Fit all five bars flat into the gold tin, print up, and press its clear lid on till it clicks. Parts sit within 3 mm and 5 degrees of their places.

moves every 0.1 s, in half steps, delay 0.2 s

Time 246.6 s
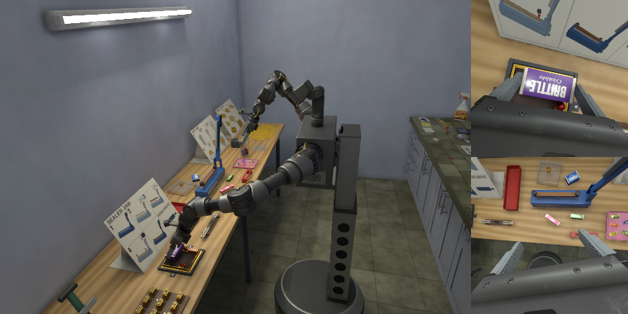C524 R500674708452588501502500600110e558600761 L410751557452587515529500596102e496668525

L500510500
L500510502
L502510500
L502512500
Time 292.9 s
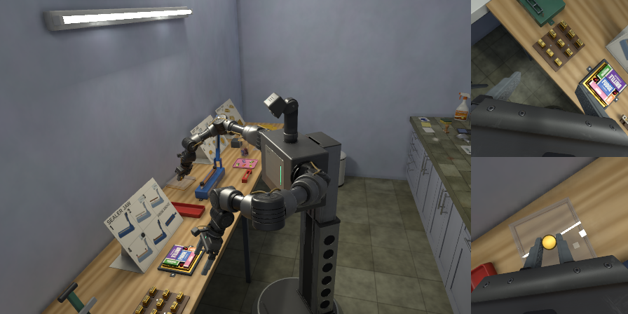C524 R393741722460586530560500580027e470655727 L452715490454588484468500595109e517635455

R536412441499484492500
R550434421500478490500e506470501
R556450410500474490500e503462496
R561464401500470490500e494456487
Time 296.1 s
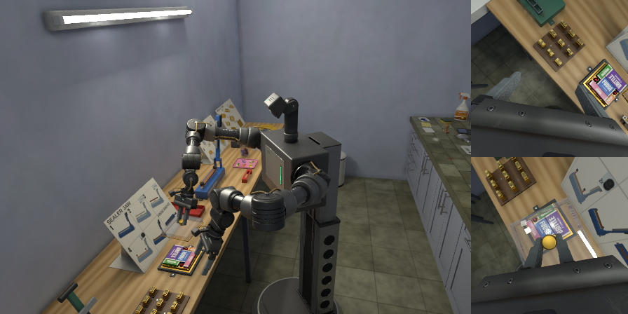C524 R422721561475589461418502557027e439637645 L452715490454588484468500595109e517635455

R492588474497494504500
R495570493
R498546500
R500524502
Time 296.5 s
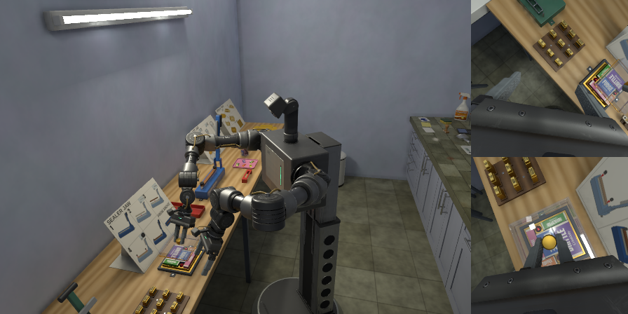C524 R419739550476587457413500549027e439650636 L452715490454588484468500595109e517635455

hold
hold
hold
hold
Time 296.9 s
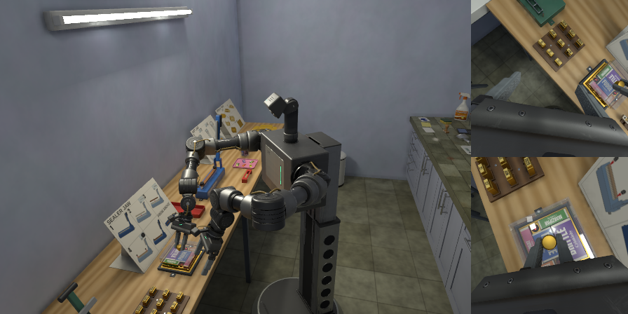C524 R419745550475587456413500549027e439655635 L452715490454588484468500595109e517635455

R500500500500498500500
R502500500
R504504501498498500500
R504506501
R502510500
R500510500
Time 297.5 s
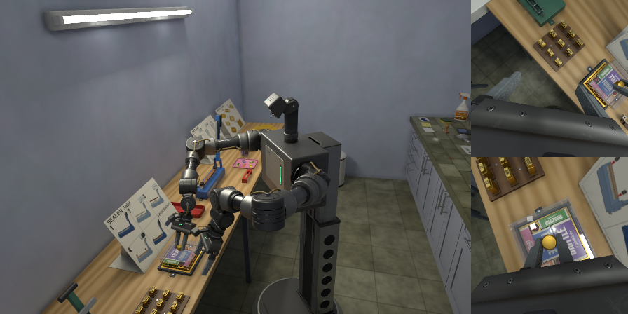C524 R419746550476586456412500548027e439655635 L452715490454588484468500595109e517635455

R500512500
R500512500
R500512500
R500512502
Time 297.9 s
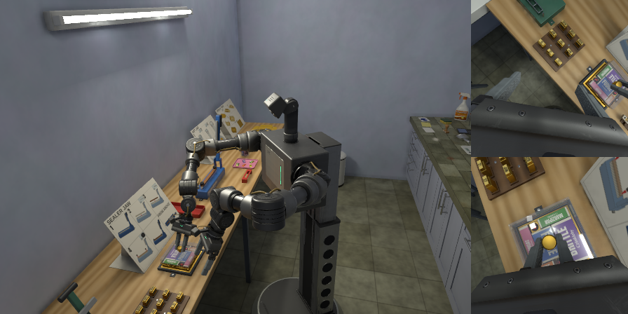C524 R419748550476586455412500548027e439657635 L452715490454588484468500595109e517635455

R502512502
R502512500
R500512500
R500510500
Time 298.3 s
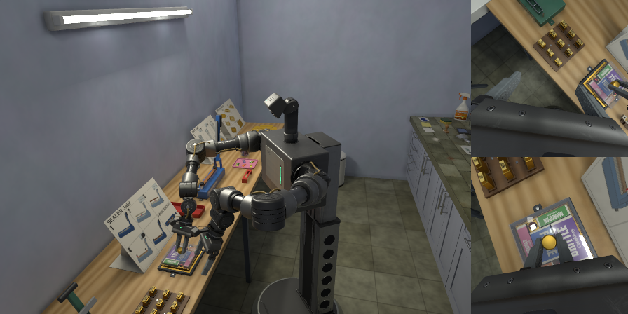C524 R419750550476586456412500548027e439659635 L452715490454588484468500595109e517635455

R502508500
hold
hold
R500500500
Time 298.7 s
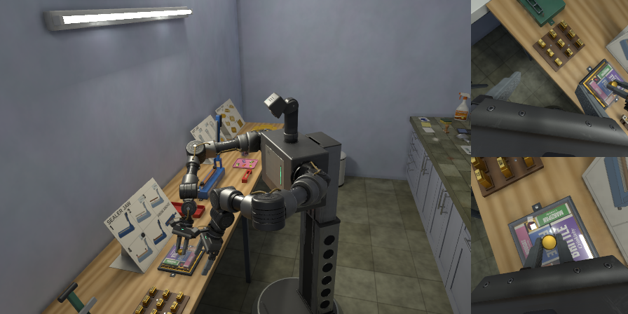C524 R419752550475586455412500548027e439661635 L452715490454588484468500595109e517635455

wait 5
R500506500
R500510500
R502514500
R500518500
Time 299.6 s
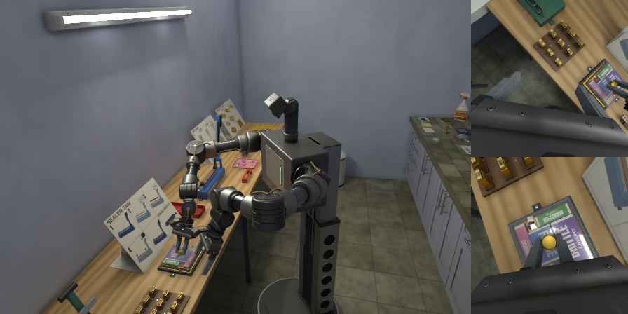C524 R419752550476586455412500548027e439661635 L452715490454588484468500595109e517635455

R500520500
R500522500
R500520500
hold
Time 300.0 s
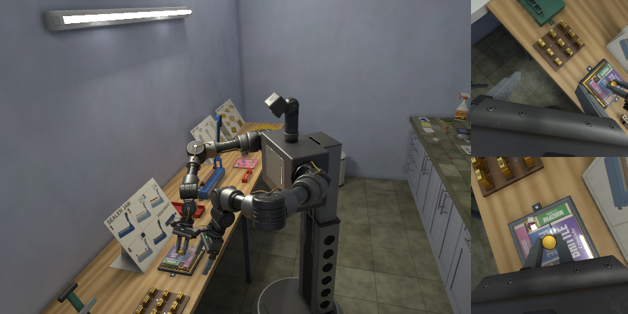C524 R419752550475586455412500548027e439661635 L453715490454587484468500595109e517635455

hold
R500510500
R500500500502500498522
R500498500
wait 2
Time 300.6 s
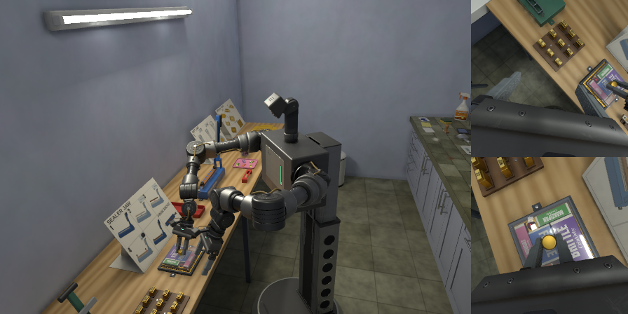C524 R419752550475586455412500548027e439661635 L452715490454588484468500595109e517635455

hold
hold
R500498500
R500482500
R502460500
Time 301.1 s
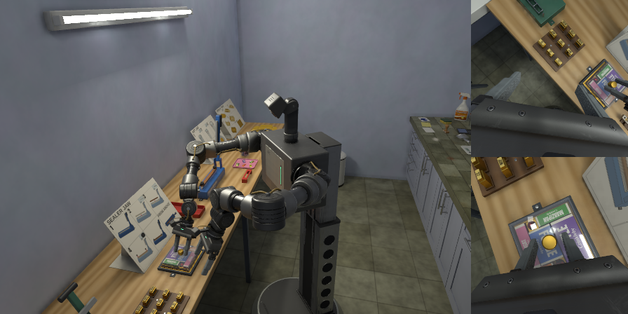C524 R419752550476586455412500548049e439661635 L452715490454588484468500595109e517635455

R507438505
R514424514
R530422529
R544426542
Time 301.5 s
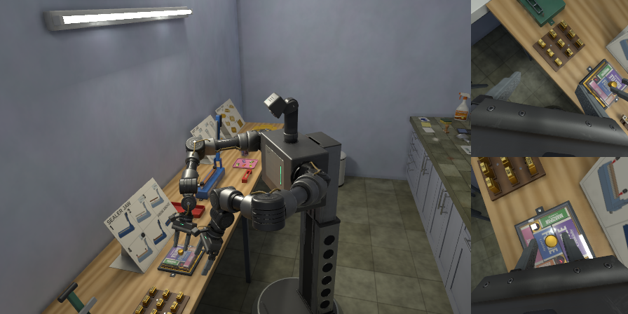C524 R420743550476586455412500548049e438656636 L452715490454588484468500595109e517635455

R549438545e501440543
R544450542e503450533
R533466532
R521478520
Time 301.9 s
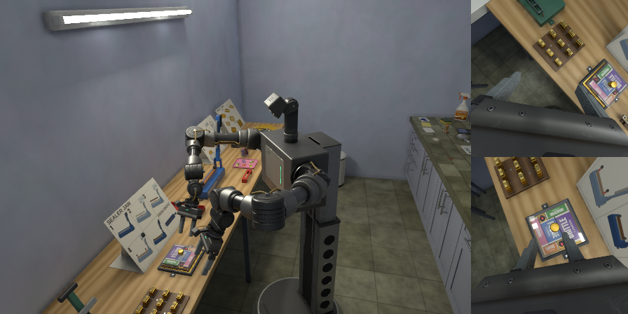C524 R428729558475586455412500548049e438644644 L452715490454588484468500595109e517635455

R511488510
hold
R502500500
hold
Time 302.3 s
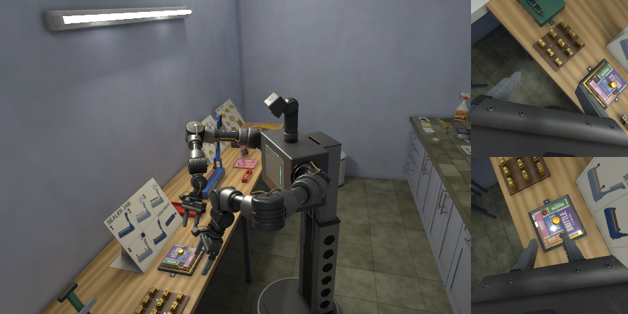C524 R432725562476586455412500548049e439639648 L452715490454588484468500595109e517635455

hold
hold
hold
hold
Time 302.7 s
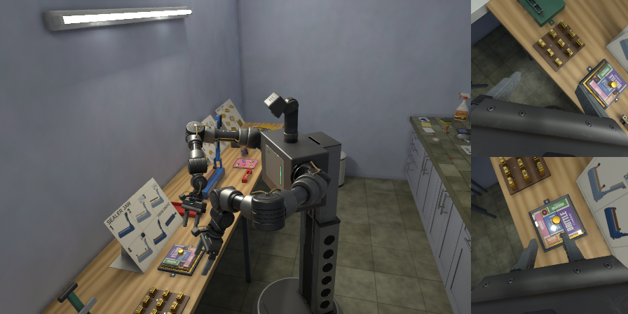C524 R432725562476586455412500548049e439639648 L452715490454588484468500595109e517635455

hold
hold
hold
hold
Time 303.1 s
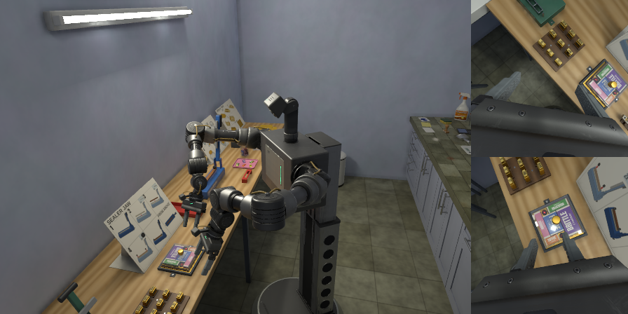C524 R432725562476586455412500548049e439639648 L452715490454588484468500595109e517635455

done
